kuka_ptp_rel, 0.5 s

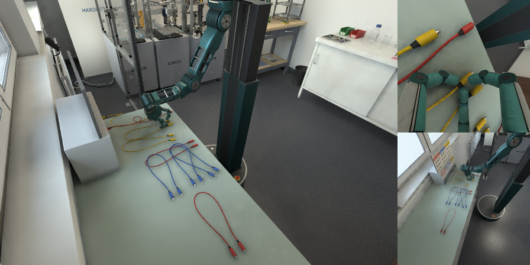R joints -9 25 67 -33 -106 -130, 411 3 8, -59 -2 -81, -45 84 30, 20, tips 0 -19 137, 16 9 136, -16 9 136. Torso joints 759. Base. Camera 748 990 792, -38 -66 -64, -88 48 2

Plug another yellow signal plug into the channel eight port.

PTP_REL {A1 0.03, A2 -0.26, A3 -0.52, A4 0.15, A5 0.86, A6 0.45}
GRIP(5.1)
SET_thumb({thumb_x 0.0, thumb_y 5.2, thumb_z -0.3})
SET_index({index_x -5.2, index_y -3.6, index_z 0.1})
SET_middle({middle_x 4.8, middle_y -2.7, middle_z -0.5})
